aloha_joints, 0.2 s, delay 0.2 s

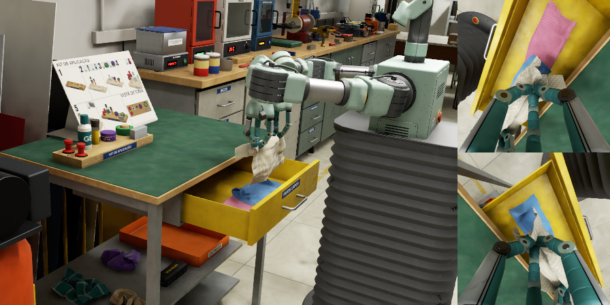R joints 86 1 -80 94 -138 127 108, 427 78 873, -1 -1 -100, -50 87 -1, 2, tips 0 -7 146, 9 6 146, -8 5 148. L joints 99 50 -97 119 -118 106 95, 427 231 874, 0 0 -100, 50 86 0, 2, tips 0 9 146, 6 -5 147, -8 -6 147. Torso joints 260. Base. Camera -261 1773 1382, 43 -85 -31, -88 -47 6
[1.733, 0.875, -1.689, 2.084, -2.064, 1.847, 1.660, 0.01, 0.000, 0.009, 0.146, 0.006, -0.005, 0.147, -0.008, -0.006, 0.147, 1.494, 0.022, -1.388, 1.649, -2.414, 2.209, 1.881, 0.01, 0.000, -0.007, 0.146, 0.009, 0.006, 0.146, -0.008, 0.005, 0.148, 0.260, 0.000, 0.000, 0.000]

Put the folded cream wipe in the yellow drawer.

[1.662, 0.839, -1.712, 1.982, -2.102, 1.783, 1.627, 0.12, 0.000, -0.010, 0.135, -0.017, 0.010, 0.128, 0.017, 0.010, 0.127, 1.450, 0.020, -1.424, 1.546, -2.433, 2.136, 1.820, 0.11, 0.000, 0.011, 0.135, -0.014, -0.008, 0.129, 0.018, -0.011, 0.127, 0.260, 0.000, 0.000, 0.000]
